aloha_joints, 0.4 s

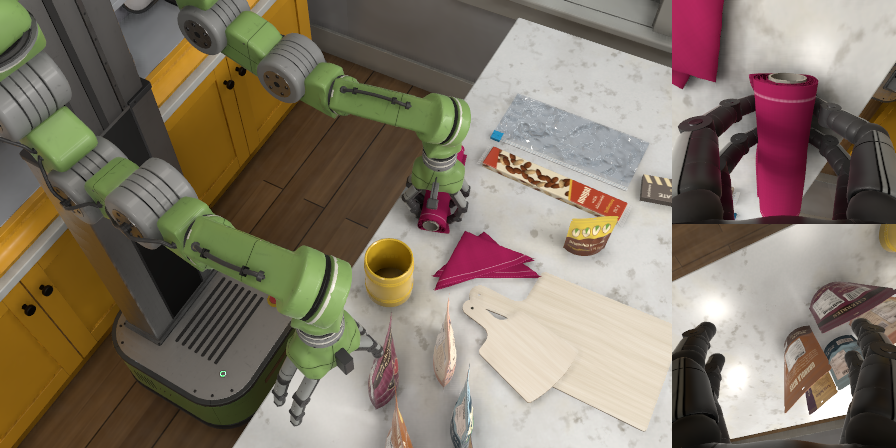R joints 8 38 64 11 120 148 41, 634 -273 220, 0 0 -100, 33 95 0, 126, tips 18 -74 147, 18 74 147, -18 74 147, -18 -74 147. L joints -2 9 53 41 46 -128 65, 579 183 15, 0 1 -100, -95 -30 0, 44, tips 18 29 147, 18 -31 147, -18 -28 147, -18 30 147. Torso joints 778. Camera 907 -591 1215, -33 45 -83, 86 51 -6
[-0.032, 0.150, 0.932, 0.711, 0.798, -2.242, 1.135, 0.35, 0.018, 0.029, 0.147, 0.018, -0.031, 0.147, -0.018, -0.028, 0.147, -0.018, 0.030, 0.147, 0.136, 0.660, 1.122, 0.190, 2.090, 2.587, 0.714, 1.00, 0.018, -0.074, 0.147, 0.018, 0.074, 0.147, -0.018, 0.074, 0.147, -0.018, -0.074, 0.147, 0.778]

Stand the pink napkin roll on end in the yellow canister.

[-0.032, 0.151, 0.929, 0.710, 0.797, -2.241, 1.134, 0.15, 0.018, 0.021, 0.147, 0.018, -0.023, 0.147, -0.018, -0.019, 0.147, -0.018, 0.022, 0.147, 0.136, 0.661, 1.121, 0.190, 2.090, 2.586, 0.715, 1.00, 0.018, -0.074, 0.147, 0.018, 0.074, 0.147, -0.018, 0.074, 0.147, -0.018, -0.074, 0.147, 0.778]
